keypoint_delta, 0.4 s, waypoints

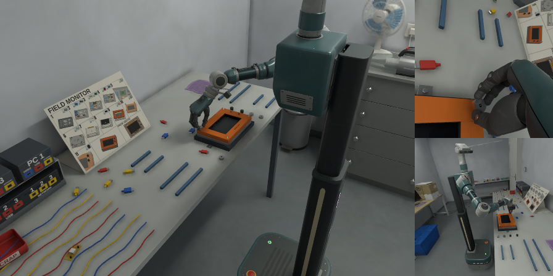R -45 841 1329, 0 100 1, -85 0 -53, 13, tips 16 34 124, 24 62 125, 6 62 125, -10 40 59, -21 40 53. Base. Camera 1715, -1 57 82, 100 2 0

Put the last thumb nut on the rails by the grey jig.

R499500500477500502524500496t501515495i498492497m500493497r500501498l500501498 B499501500
